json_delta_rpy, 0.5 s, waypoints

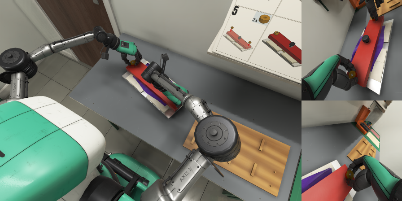R 531 -109 65, 0 0 -100, 19 -98 0, 19, tips 13 29 124, 25 64 126, 6 62 124, -10 42 56, -22 42 51. L 612 196 67, 1 1 -100, -57 82 0, 19, tips 17 -29 124, 24 -62 125, 6 -65 125, -10 -43 56, -22 -42 51. Base. Camera 205 -245 783, 33 31 -89, 52 -85 -10

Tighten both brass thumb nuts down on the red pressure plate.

{"right": {"position": {"x": 1.9, "y": 0.6, "z": 0.6}, "rotation": {"roll": -0.2, "pitch": 0.3, "yaw": -31.7}, "grip": 0.04, "thumb": {"thumb_x": 7.8, "thumb_y": 23.3, "thumb_z": -8.1}, "index": {"index_x": -2.9, "index_y": -14.2, "index_z": -4.8}, "middle": {"middle_x": -0.4, "middle_y": -8.2, "middle_z": -3.6}, "ring": {"ring_x": -0.2, "ring_y": 0.2, "ring_z": -0.1}, "little": {"little_x": 0.4, "little_y": 0.0, "little_z": -0.2}}, "left": {"position": {"x": 2.9, "y": 1.8, "z": 1.4}, "rotation": {"roll": -0.6, "pitch": -0.4, "yaw": -31.0}, "grip": 0.05, "thumb": {"thumb_x": -5.0, "thumb_y": -24.0, "thumb_z": -9.0}, "index": {"index_x": -1.0, "index_y": 8.0, "index_z": -3.0}, "middle": {"middle_x": -0.2, "middle_y": 13.3, "middle_z": -5.7}, "ring": {"ring_x": -0.1, "ring_y": -0.3, "ring_z": -0.2}, "little": {"little_x": 0.4, "little_y": 0.0, "little_z": 0.0}}, "base": {"forward": 0.2, "left": 0.0, "turn_left": 0.0}}
